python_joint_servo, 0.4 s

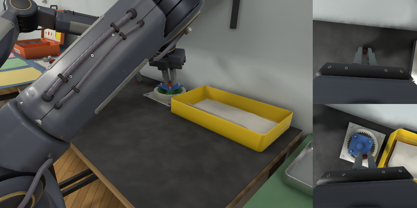R joints -2 50 38 72 -56 62 -153, 619 -22 895, 35 13 -93, 35 -94 0, 14. L joints 19 50 38 71 -61 54 -153, 678 222 838, 42 -2 -90, -5 -100 0, 14. Torso joints 388. Base. Camera 60 -515 1144, 64 65 -41, 71 -71 -1
right.servo_j([-0.029, 0.871, 0.670, 1.249, -0.978, 1.090, -2.662])
right.gripper.move(0.014)
left.servo_j([0.330, 0.873, 0.660, 1.231, -1.069, 0.936, -2.664])
left.gripper.move(0.014)
torso.move(0.388)
base.move(0.000, 0.000, 0.000)

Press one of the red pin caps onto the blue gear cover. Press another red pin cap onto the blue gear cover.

right.servo_j([-0.026, 0.874, 0.667, 1.259, -0.982, 1.079, -2.656])
right.gripper.move(0.000)
left.gripper.move(0.000)
